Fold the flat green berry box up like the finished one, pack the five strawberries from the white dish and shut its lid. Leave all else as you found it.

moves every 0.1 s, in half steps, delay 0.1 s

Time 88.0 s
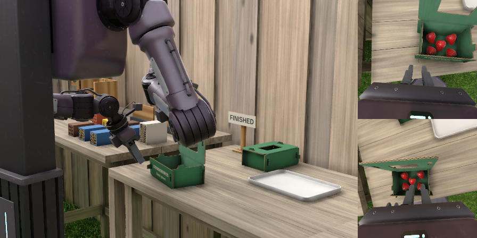C511 R502586622525593527548513413016e510556525 L469612639545587522543500410022e356557613

R545422507516496492500
R559444518512496494500 L500500500
R573476530508498496500
R576502535
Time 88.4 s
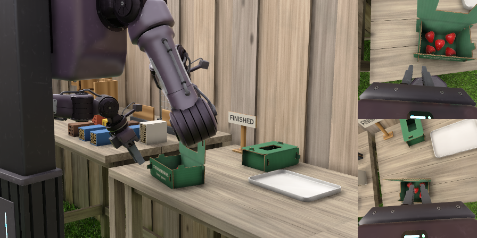C511 R515574626528589537551519416016e505559525 L469612639545587521543500410022e356557612

R563512530
R544510521
R523504510
hold
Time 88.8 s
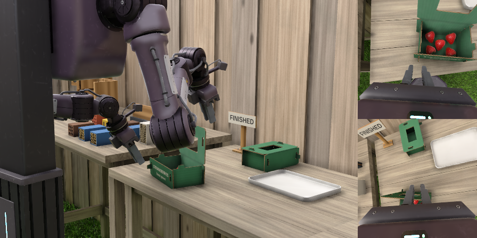C511 R525576631528589537551519416016e496563532 L469612639545587521543500410022e356557612

hold
hold
hold
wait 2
L501500498
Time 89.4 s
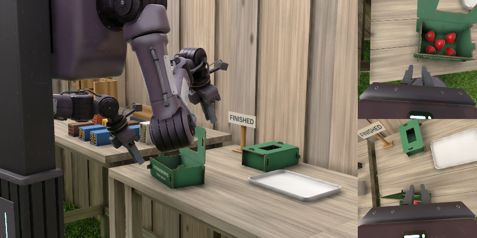C511 R525576631528589537551519416016e496563532 L469612639545587521543500410022e356557612

hold
hold
hold
L506514502
L514528505
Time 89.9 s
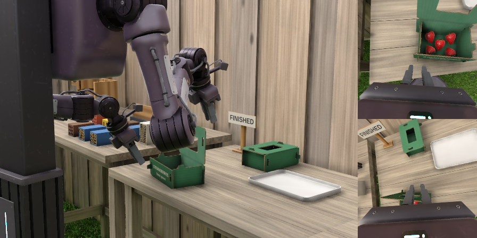C511 R525576631528589537551519416016e496563532 L469612639545587521543500410022e357557612

L516528505
L516524505
L515520507
L512514507
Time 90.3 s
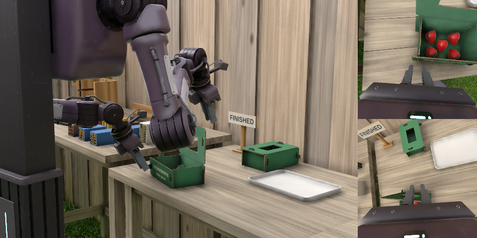C511 R526576631528589537551519416016e496563532 L473619641545587521543500410022e362559611

L508508503
hold
hold
L497498498501498498478
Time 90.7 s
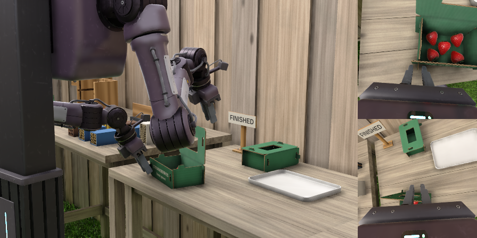C511 R526576631528589537551519416016e496563532 L475620641545587521543500410022e363560611

hold
L498500499500500500500
hold
hold
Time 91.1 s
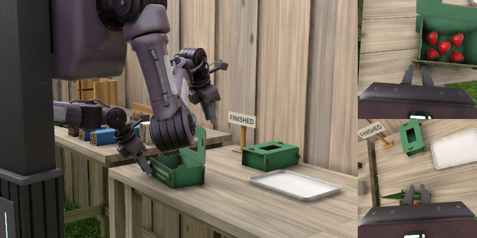C511 R525576631528589537551519416016e496563532 L475621641545586522544500410008e363560611

hold
hold
hold
R490520493
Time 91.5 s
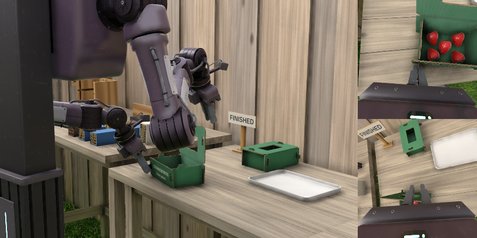C511 R525576631528589537551519416016e496563532 L475621641545586522544500410002e363560612

R478540486
R466542479
R455532476
R449516474
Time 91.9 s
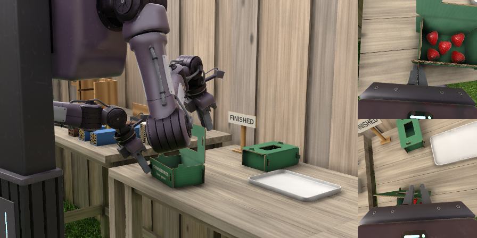C511 R520583628528589537550519416016e495561524 L475621641545586522544500410002e363560612

R445506473
R444510475
R441516475
R442526474
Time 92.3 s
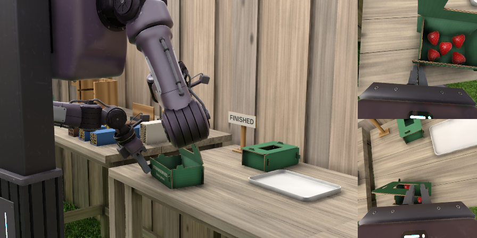C511 R509586622529589537550519416016e510554518 L475621641545586522543500410002e362560611

R445536473
R450542477 L500498500
R456548482
R467550485
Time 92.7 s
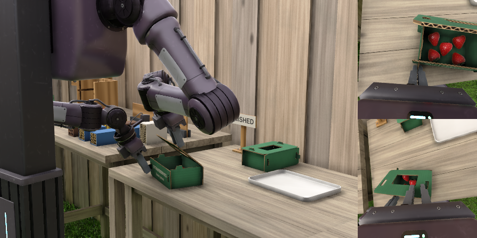C511 R498594617529588537550519416016e523546520 L475620641545587522543500410002e363560611

R474546488
R482534491
R486526495
R488522496
